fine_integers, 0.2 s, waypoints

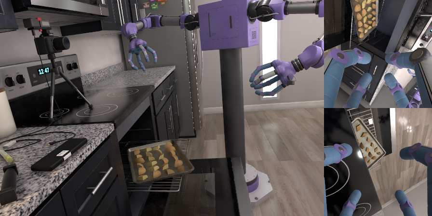R 475 -373 563, 8 49 -87, 47 75 47, 126, tips 0 -77 179, 68 0 179, 0 68 179, -68 0 179. L 463 345 435, 26 -86 -44, 93 9 36, 45, tips 0 33 179, 32 0 179, 0 -32 179, -32 0 179. Camera 1641 785 712, -71 -65 -27, -64 76 -12
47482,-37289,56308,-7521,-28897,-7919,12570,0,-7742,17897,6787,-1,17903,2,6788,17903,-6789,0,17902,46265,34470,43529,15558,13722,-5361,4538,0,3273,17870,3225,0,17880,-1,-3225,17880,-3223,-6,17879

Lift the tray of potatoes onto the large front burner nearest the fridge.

47317,-33767,53997,-7311,-28055,-10144,10670,0,-6791,17897,5587,-1,17904,2,5589,17904,-5591,0,17903,46481,33796,42109,13674,14511,-5613,4571,0,3282,17876,3247,0,17871,-1,-3246,17871,-3245,-6,17870
